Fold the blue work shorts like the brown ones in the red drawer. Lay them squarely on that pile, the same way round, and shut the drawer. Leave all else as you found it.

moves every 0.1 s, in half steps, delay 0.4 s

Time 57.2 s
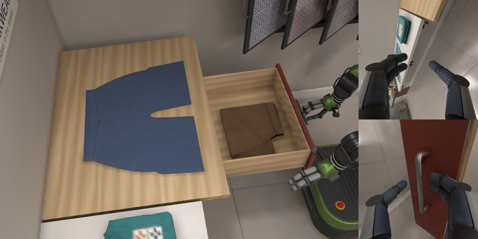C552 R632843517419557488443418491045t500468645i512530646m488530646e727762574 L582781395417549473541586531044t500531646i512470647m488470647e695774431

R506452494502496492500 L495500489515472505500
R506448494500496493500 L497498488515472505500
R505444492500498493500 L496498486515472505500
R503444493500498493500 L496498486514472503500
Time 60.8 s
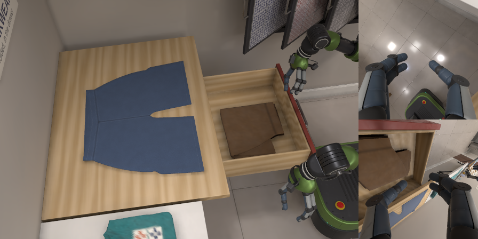C552 R600788510472573437532446422045t500468645i512530646m488530646e698774545 L576782373484585451434528570044t500531646i512470647m488470647e668766419

R452490490525464506500 L498498485520474502500
R452490490525464506500 L498498485520472502500
R453490489525464506500 L498498485520474502500
R454490491528464507500 L498498485520474502500
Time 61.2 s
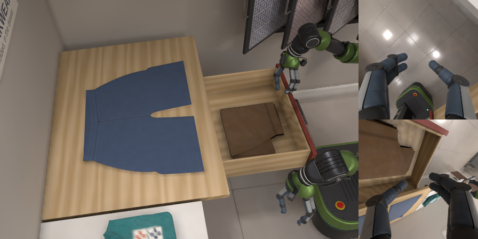C552 R593786509481579441549456425045t500468645i512530646m488530646e686774542 L575782371489590458425521563044t500531646i512470647m488470647e665764416

R454492491528466507500 L498498485520474502500
R456492490528466507500 L498498485520474502500
R459492490528466507500 L497498488520474502500
R463494490529466506500 L497498488520474502500
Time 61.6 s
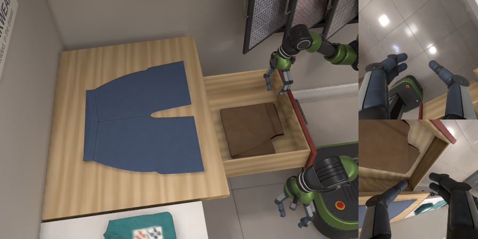C552 R584785507491587451568470433045t500468645i512530646m488530646e674773539 L574783368495595468415513551044t500531646i512470647m488470647e662762413

R467496492530466503500 L498498489520474502500
R470496490530466503500 L498498489519476500500
R474496492530468503500 L502498492519478500500
R479496492528470504500 L500498493517480501500
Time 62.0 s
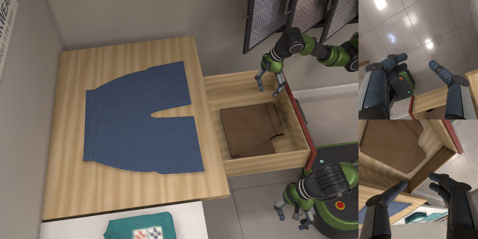C552 R576784505496593465581482444045t500468645i512530646m488530646e665770536 L573783366498598479408507539044t500531646i512470647m488470647e660760409

R481498493528472504500 L501496494514482501500
R485498495523476502500 L500498496510486501500
R488498496520480502500 L501498497508488502500
R493498500514486501500 L501498497506492501500
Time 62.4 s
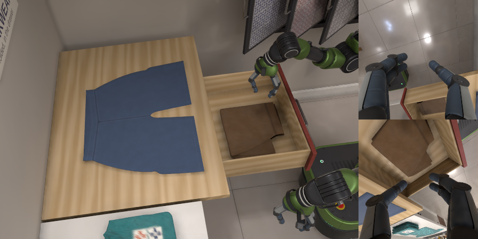C552 R571783504500598479590491457045t500468645i512530646m488530646e659768532 L573783364500599489404503528044t500531646i512470647m488470647e659758406

R496498500510490501500 L502498499504494500500
R498498501
hold
L502498503
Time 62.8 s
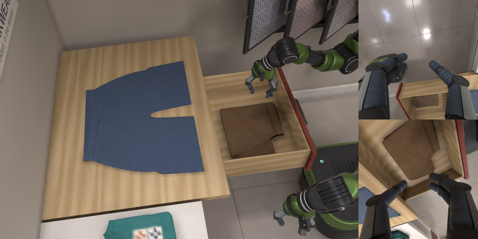C552 R567783503500600496596498472045t500468645i512530646m488530646e656766529 L573783363500600498402501517044t500531646i512470647m488470647e658758405

hold
hold
hold
hold
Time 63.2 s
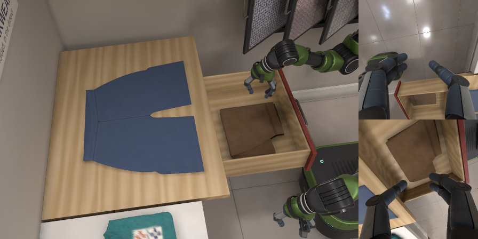C552 R567783503500600500597500477045t500468645i512530646m488530646e655766528 L573783362500600500401500515044t500531646i512470647m488470647e658757404

R502498503
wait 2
B501501499
B503505494
B507510488
B511515481
B516520475
B519525468
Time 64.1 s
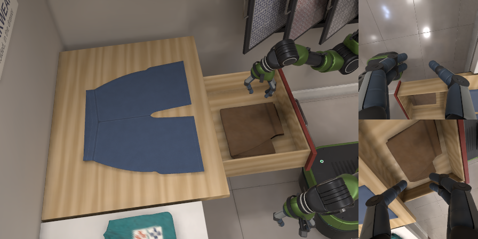C552 R567783503500600500597500476045t500468645i512530646m488530646e655766528 L572783363500600500401500515044t500531646i512470647m488470647e658757404

B523530463
R503500501 B527534457
B531538451
B533541446
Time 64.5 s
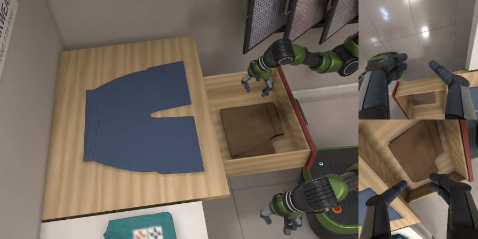C552 R564783505500600500596500472045t500468645i512530646m488530646e653766525 L563783364500600500402500520044t500531646i512470647m488470647e650757401

B536545442
B539548438
B542551434
B544553430
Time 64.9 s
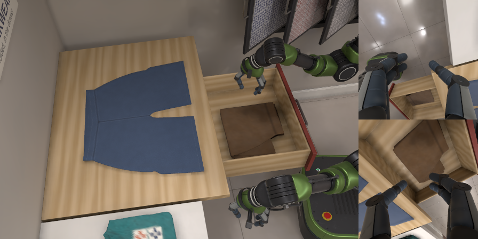C552 R556783509500600500591500458045t500468645i512530646m488530646e649766518 L535783371500600500406500533044t500531646i512470647m488470647e630757396

B546555427
B547556426
B548558425
B549559423
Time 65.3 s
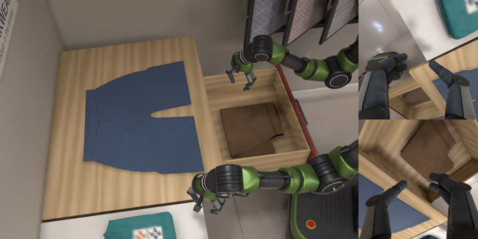C552 R547783517500600500582500442045t500468645i512530646m488530646e640766509 L501783384500600500413500550044t500531646i512470647m488470647e600757392

B550559422
B550558423
B549558424
B548557425
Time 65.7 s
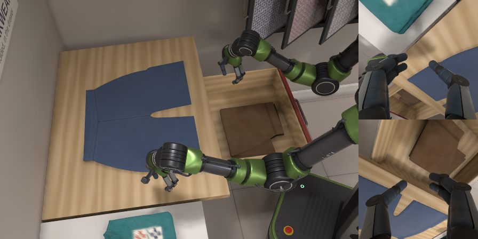C552 R538783528500600500567500426045t500468645i512530646m488530646e628766501 L465783409500600500426500568044t500531646i512470647m488470647e564757395

B547556426
B545554429
B543552432
B540550435
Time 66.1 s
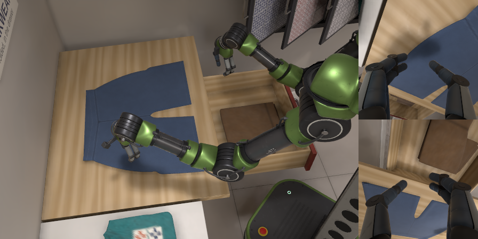C552 R533783540500600500552500414045t500468645i512530646m488530646e614766495 L437783437500600500441501581044t500531646i512470647m488470647e527757406

B538547439
B535543444
B532539449
B528536454
